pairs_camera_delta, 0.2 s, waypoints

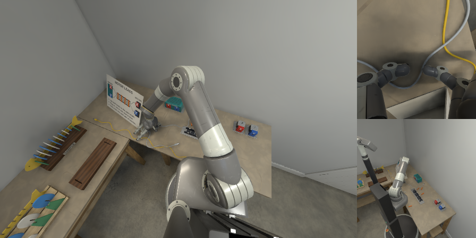R -221 94 980, -11 57 81, -86 35 -36, 24, tips 0 -25 158, 30 125 157, 0 23 160, -30 125 157. Base. Camera 1694, 0 -53 -85

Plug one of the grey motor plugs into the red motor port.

position x=+4 y=-12 z=-19 rotation rx=+0.0 ry=+0.3 rz=+0.4 grip=+1 thumb thumb_x=+0 thumb_y=+0 thumb_z=+0 index index_x=+0 index_y=+0 index_z=+0 ring ring_x=+0 ring_y=+0 ring_z=+0
